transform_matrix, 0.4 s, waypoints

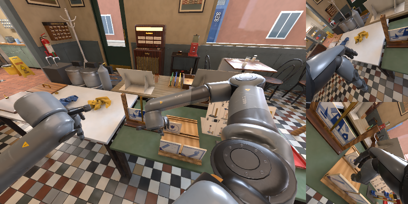R 415 -301 212, -20 -21 -96, 75 -66 -1, 29, tips 17 24 123, 26 69 124, 6 70 125, -15 70 121. L 540 71 361, 0 0 -100, -100 0 0, 96, tips 17 13 122, 29 -106 123, 6 -107 125, -18 -107 121. Base. Head -32 38. Camera 123 -46 726, 67 -42 -61, -53 -85 0
right matrix: 0.629 0.752 -0.198 0.415 0.721 -0.659 -0.213 -0.301 -0.291 -0.008 -0.957 0.212; gripper: 0.029; thumb: 0.017 0.024 0.123; index: 0.026 0.069 0.124; middle: 0.006 0.070 0.125; ring: -0.015 0.070 0.121
left matrix: 0.000 -1.000 -0.001 0.540 -1.000 0.000 0.000 0.071 0.000 0.001 -1.000 0.361; gripper: 0.096; thumb: 0.017 0.013 0.122; index: 0.029 -0.106 0.123; middle: 0.006 -0.107 0.125; ring: -0.018 -0.107 0.121
base: 0.000 0.000 0.000
head: -0.561 0.658

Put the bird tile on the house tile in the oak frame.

right matrix: 0.619 0.756 -0.212 0.382 0.726 -0.654 -0.214 -0.303 -0.300 -0.021 -0.954 0.171; gripper: 0.030; index: 0.025 0.070 0.125; middle: 0.006 0.069 0.125
left matrix: 0.000 -1.000 0.000 0.541 -1.000 0.000 0.000 0.071 0.000 0.000 -1.000 0.361
head: -0.559 0.658
